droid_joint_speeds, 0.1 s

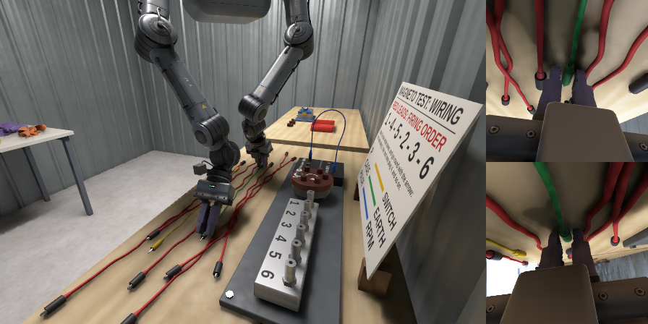R joints 41 15 -106 44 -14 -54 -32, 516 -273 18, 52 -47 -72, 67 74 0, 16. L joints 43 -10 -124 49 -69 -12 113, 194 57 17, -30 34 -89, -76 -65 0, 17. Torso joints 743. Base. Camera 982 -361 396, -85 36 -39, 39 92 -2

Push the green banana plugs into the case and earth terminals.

[0.00, -0.01, 0.00, -0.01, 0.00, 0.00, 0.00, 1.00, 0.01, 0.01, 0.00, 0.02, 0.00, 0.00, 0.00, 1.00, -0.001, 0.000, 0.000, 0.00]
